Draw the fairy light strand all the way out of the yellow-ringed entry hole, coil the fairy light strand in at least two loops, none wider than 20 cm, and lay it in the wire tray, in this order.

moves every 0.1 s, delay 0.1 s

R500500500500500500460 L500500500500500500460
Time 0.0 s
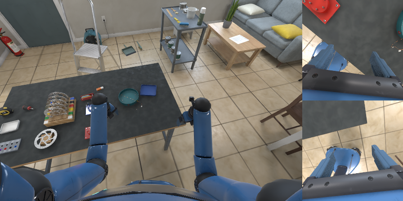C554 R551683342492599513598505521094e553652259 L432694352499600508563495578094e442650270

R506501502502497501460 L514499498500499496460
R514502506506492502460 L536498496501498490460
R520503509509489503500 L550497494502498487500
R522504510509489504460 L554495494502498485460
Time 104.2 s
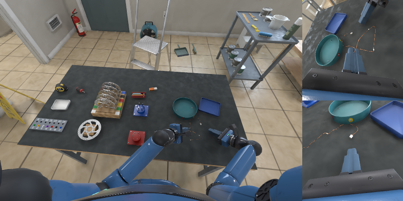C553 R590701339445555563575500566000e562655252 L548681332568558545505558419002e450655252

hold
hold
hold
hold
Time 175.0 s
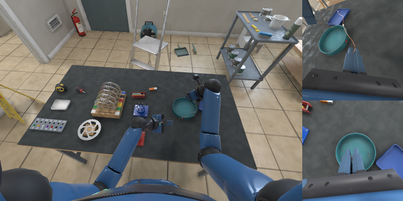C553 R555671382476588540586500551008e558646284 L528681342577555532500550414002e447655252

hold
hold
hold
hold
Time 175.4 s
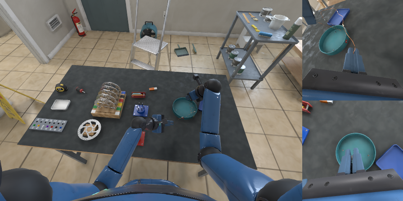C553 R555671382476588540586500551008e558646284 L528681342577555532500550414002e447655252

hold
hold
hold
hold
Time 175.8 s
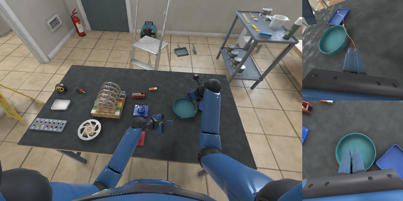C553 R555671382476588540586500551008e558646284 L528681342577555532500550414002e447655252

hold
hold
hold
hold
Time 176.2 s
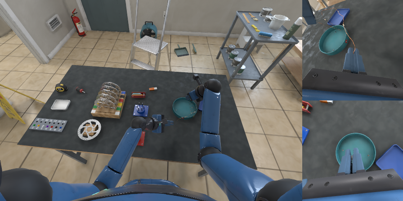C553 R555671382476588540586500551008e558646284 L528681342577555532500550414002e447655252

hold
hold
hold
hold
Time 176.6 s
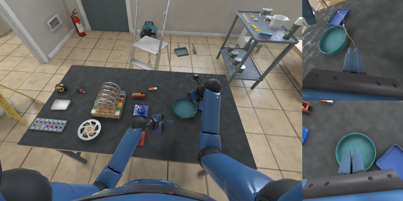C553 R555671382476588540586500551008e558646284 L528681342577555532500550414002e447655252

hold
hold
hold
hold
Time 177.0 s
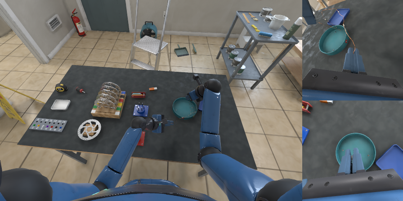C553 R555671382476588540586500551008e558646284 L528681342577555532500550414002e447655252

hold
hold
hold
hold
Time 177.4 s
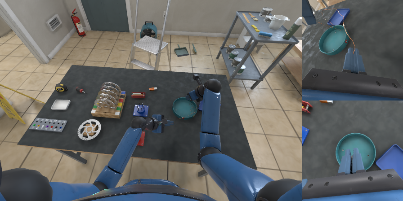C553 R555671382476588540586500551008e558646284 L528681342577555532500550414002e447655252

hold
hold
hold
hold
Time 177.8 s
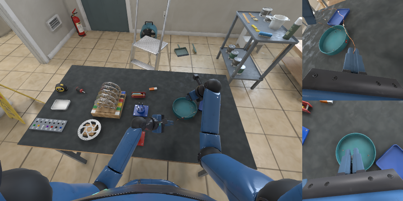C553 R555671382476588540586500551008e558646284 L528681342577555532500550414002e447655252

R497501505
R495506509500500499500
R494508510
R493508510499500500500
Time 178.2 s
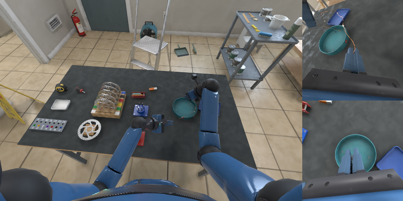C553 R554673384477589540586500551008e557645285 L528681342577555532500550414002e447655252

R493508510499500500500
R494508509
R494509509500500499500
R494510509
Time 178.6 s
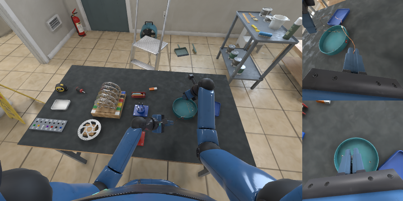C553 R552678388477590538586500551008e557644288 L528681342577555532500550414002e447655252

R493510510499500500500
R493510509499500500500
R494510509500500499500
R494510509500500499500
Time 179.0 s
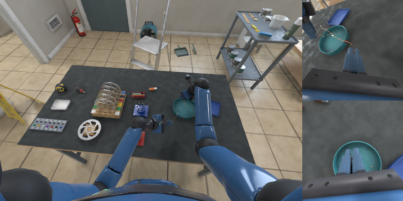C553 R549683392478591536586500551008e556642292 L528681342577555532500550414002e447655252

R494510509499500499500
R494510510499500499500
R493510511499500499500
R493509510498500499500
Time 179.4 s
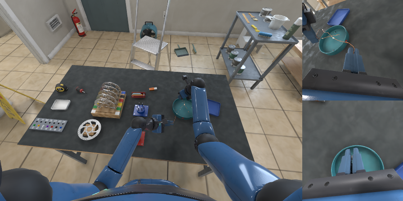C553 R547688396480592534586500551008e555639296 L528681342577555532500550414002e447655252

R495504507
hold
R498499502
hold
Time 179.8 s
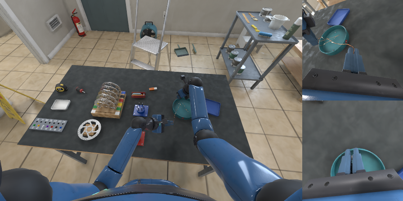C553 R546690398481593532586500551008e554637299 L528681342577555532500550414002e447655252

hold
hold
hold
hold
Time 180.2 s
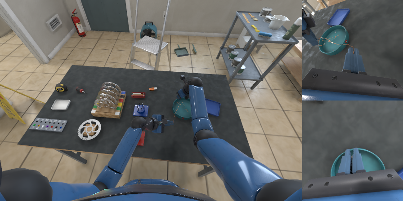C553 R546690398481593532586500551008e554637299 L528681342577555532500550414002e447655252

hold
hold
hold
hold
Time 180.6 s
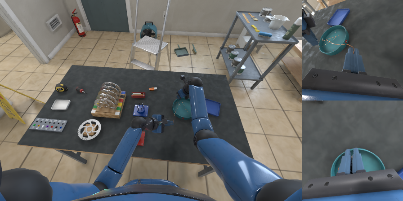C553 R546690398481593532586500551008e554637299 L528681342577555532500550414002e447655252

hold
hold
hold
hold
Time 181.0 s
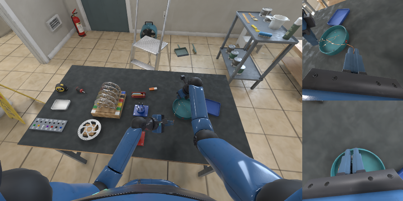C553 R546690398481593532586500551008e554637299 L528681342577555532500550414002e447655252

hold
hold
hold
hold
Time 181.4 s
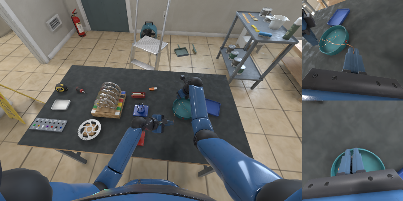C553 R546690398481593532586500551008e554637299 L528681342577555532500550414002e447655252

hold
hold
hold
hold
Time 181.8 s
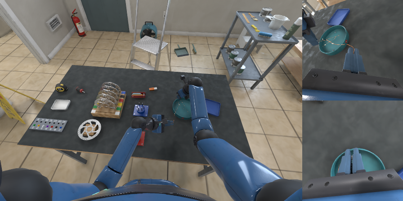C553 R546690398481593532586500551008e554637299 L528681342577555532500550414002e447655252

hold
hold
hold
hold
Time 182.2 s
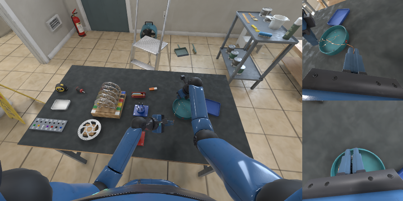C553 R546690398481593532586500551008e554637299 L528681342577555532500550414002e447655252

hold
hold
R497499505
R495499508502500501500
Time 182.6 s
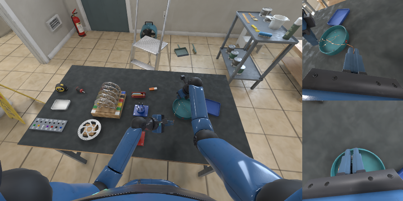C553 R546690398481593532586500551008e554637299 L528681342577555532500550414002e447655252

R494498509
R494498509502500501500
R494498509503500501500
R494498509
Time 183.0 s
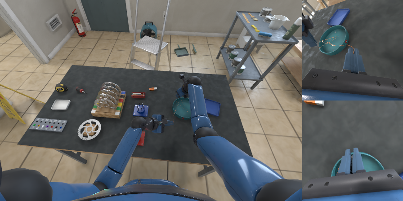C553 R545690401480592533586500551008e554635301 L528681342577555532500550414002e447655252

R495498507502500501500
hold
hold
hold
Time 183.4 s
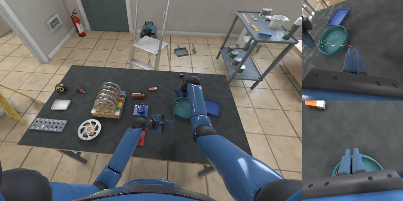C553 R544690402480592534586500551008e553635302 L528681342577555532500551414002e447655252

hold
hold
hold
hold
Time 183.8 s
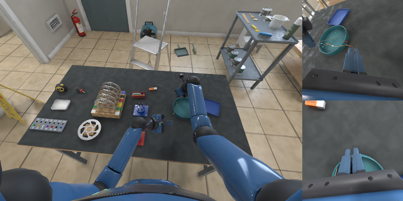C553 R544690402480592534586500551008e553635302 L528681342577555532500551414002e447655252

hold
hold
hold
hold
